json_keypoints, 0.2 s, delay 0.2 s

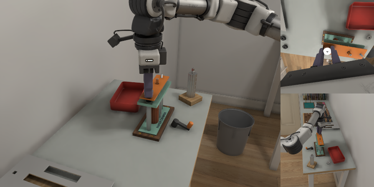R 722 238 146, 0 0 -100, 54 -84 0, 23. Base. Camera 449 726 451, 46 -74 -49, -86 -51 -2
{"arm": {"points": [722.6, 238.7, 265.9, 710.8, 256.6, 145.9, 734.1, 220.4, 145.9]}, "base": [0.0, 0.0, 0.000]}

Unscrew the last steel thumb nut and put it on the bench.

{"arm": {"points": [721.8, 238.4, 265.9, 711.7, 238.9, 146.0, 731.7, 237.5, 145.9]}, "base": [0.0, -0.2, 0.000]}
